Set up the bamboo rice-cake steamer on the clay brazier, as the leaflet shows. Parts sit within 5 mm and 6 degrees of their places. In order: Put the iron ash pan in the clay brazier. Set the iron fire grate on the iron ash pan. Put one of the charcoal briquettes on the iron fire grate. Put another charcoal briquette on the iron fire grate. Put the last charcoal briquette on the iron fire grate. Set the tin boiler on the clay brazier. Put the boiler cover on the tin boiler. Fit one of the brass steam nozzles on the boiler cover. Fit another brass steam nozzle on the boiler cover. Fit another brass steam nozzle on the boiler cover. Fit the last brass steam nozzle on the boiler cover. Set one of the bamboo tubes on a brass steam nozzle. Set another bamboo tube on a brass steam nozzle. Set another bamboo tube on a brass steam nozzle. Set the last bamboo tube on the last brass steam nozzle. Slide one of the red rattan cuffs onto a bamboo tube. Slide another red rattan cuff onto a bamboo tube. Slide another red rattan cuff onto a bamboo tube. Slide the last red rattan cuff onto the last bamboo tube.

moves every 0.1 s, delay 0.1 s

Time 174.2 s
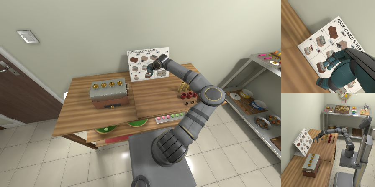C552 R522627404500600508467493594032t513517605i520562605m506562605e574584311

R568510503503521500500e518498475
R569510499503521501500
R569510495503520501500
R568510492503520501500e515497472
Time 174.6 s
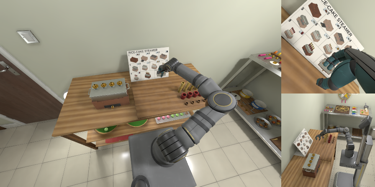C552 R544631405501599511489489599032t513517605i520562605m506562605e580584304

R568510489503520500500e513498473
R567510487503520500500e512499474
R568510486503520500500e510499475
R566510486503519501500e509500478
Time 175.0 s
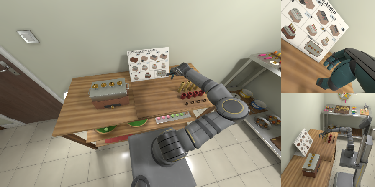C552 R566634401504599514512486598032t513517605i520562605m506562605e585583295

R564510487502519501500e508502481
R555512488502516500500
R542515491502513500500
R527514494501508500500
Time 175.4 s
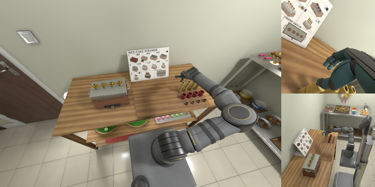C552 R586638397506599516532483593032t513517605i520562605m506562605e587584288

R514510497
hold
hold
R500500501
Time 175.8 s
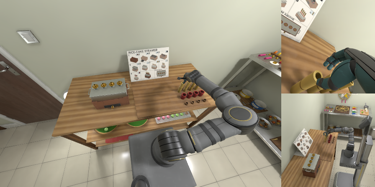C552 R592641396506598516536483591032t513517605i520562605m506562605e588585286

hold
Rt500498500i500502500m500502500
Rt500493500i500507500m500507500
hold
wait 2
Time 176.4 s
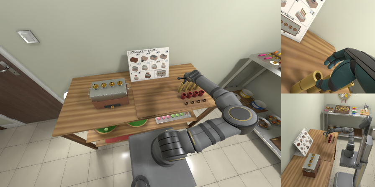C552 R592641396506598516536483592042t513513605i520567606m506567605e588585287

hold
R499501500
R499510500
R499519500
R499526501
